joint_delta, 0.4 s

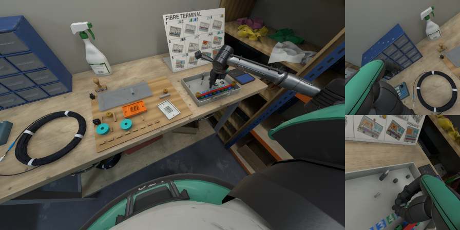R joints 52 65 -57 101 38 -81 82, 521 -398 943, -1 1 -100, 68 -74 -1, 2, tips 15 35 125, 23 50 125, 6 54 125, -10 43 56, -22 42 51. L joints 94 86 -41 117 89 -105 37, 360 379 1301, 0 -1 -100, -99 -16 0, 96, tips 15 12 123, 21 -106 124, 4 -106 125, -13 -107 122, -28 -104 102. Torso joints 319. Base. Head -18 52. Camera 94 -22 1364, 54 -19 -82, -30 -95 2

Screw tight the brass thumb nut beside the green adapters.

R500501501497497502499503t500498500i500502500m500502500r500500500l501499500 L500499500500500499500500 B500500500
